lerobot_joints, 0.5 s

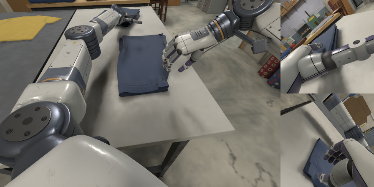R joints 94 -2 -75 66 132 -80 -75, 444 191 107, -5 28 -96, -77 60 21, 32, tips 15 23 124, 21 70 126, 4 71 125, -12 71 122, -28 73 109. L joints 87 51 -86 27 60 -31 32, 727 729 16, 32 28 -91, -70 -58 -42, 96, tips 123 -3 33, 25 -133 108, 4 -140 114, -16 -133 108, -35 -118 92. Torso joints 463. Base. Head 41 49. Camera 109 52 372, 50 44 -75, 66 -75 0
{"right_j1.pos": 94.2, "right_j2.pos": -2.0, "right_j3.pos": -75.3, "right_j4.pos": 65.6, "right_j5.pos": 131.8, "right_j6.pos": -79.9, "right_j7.pos": -74.7, "right_grip.pos": 33, "right_thumb_x.pos": 15.4, "right_thumb_y.pos": 23.4, "right_thumb_z.pos": 124.4, "right_index_x.pos": 21.0, "right_index_y.pos": 70.4, "right_index_z.pos": 125.5, "right_middle_x.pos": 4.0, "right_middle_y.pos": 70.8, "right_middle_z.pos": 125.4, "right_ring_x.pos": -12.4, "right_ring_y.pos": 70.7, "right_ring_z.pos": 121.7, "right_little_x.pos": -27.8, "right_little_y.pos": 73.0, "right_little_z.pos": 108.8, "left_j1.pos": 87.3, "left_j2.pos": 51.2, "left_j3.pos": -86.4, "left_j4.pos": 27.1, "left_j5.pos": 59.8, "left_j6.pos": -31.1, "left_j7.pos": 31.9, "left_grip.pos": 100, "left_thumb_x.pos": 122.6, "left_thumb_y.pos": -3.1, "left_thumb_z.pos": 32.8, "left_index_x.pos": 25.0, "left_index_y.pos": -133.2, "left_index_z.pos": 108.1, "left_middle_x.pos": 3.8, "left_middle_y.pos": -139.9, "left_middle_z.pos": 113.7, "left_ring_x.pos": -15.6, "left_ring_y.pos": -133.5, "left_ring_z.pos": 108.1, "left_little_x.pos": -35.0, "left_little_y.pos": -117.8, "left_little_z.pos": 91.6, "t1.pos": 462.7, "forward.pos": 0.0, "left.pos": 0.0, "turn_left.pos": 0.0, "pan.pos": 41.3, "tilt.pos": 48.7}

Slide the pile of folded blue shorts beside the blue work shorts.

{"right_j1.pos": 94.2, "right_j2.pos": -2.1, "right_j3.pos": -75.3, "right_j4.pos": 65.4, "right_j5.pos": 131.8, "right_j6.pos": -79.9, "right_j7.pos": -74.8, "right_grip.pos": 34, "right_thumb_x.pos": 15.3, "right_thumb_y.pos": 23.2, "right_thumb_z.pos": 124.5, "right_index_x.pos": 21.1, "right_index_y.pos": 70.4, "right_index_z.pos": 125.6, "right_middle_x.pos": 4.0, "right_middle_y.pos": 71.4, "right_middle_z.pos": 125.2, "right_ring_x.pos": -12.8, "right_ring_y.pos": 71.0, "right_ring_z.pos": 121.9, "right_little_x.pos": -27.7, "right_little_y.pos": 73.0, "right_little_z.pos": 108.8, "left_j1.pos": 85.9, "left_j2.pos": 50.6, "left_j3.pos": -86.1, "left_j4.pos": 26.1, "left_j5.pos": 59.9, "left_j6.pos": -29.9, "left_j7.pos": 32.2, "left_grip.pos": 100, "left_thumb_x.pos": 122.4, "left_thumb_y.pos": -0.2, "left_thumb_z.pos": 31.1, "left_index_x.pos": 25.0, "left_index_y.pos": -133.2, "left_index_z.pos": 108.2, "left_middle_x.pos": 4.3, "left_middle_y.pos": -139.0, "left_middle_z.pos": 114.3, "left_ring_x.pos": -15.3, "left_ring_y.pos": -133.5, "left_ring_z.pos": 107.6, "left_little_x.pos": -34.9, "left_little_y.pos": -117.7, "left_little_z.pos": 91.7, "t1.pos": 462.7, "forward.pos": -0.1, "left.pos": 0.1, "turn_left.pos": 0.0, "pan.pos": 41.3, "tilt.pos": 48.7}
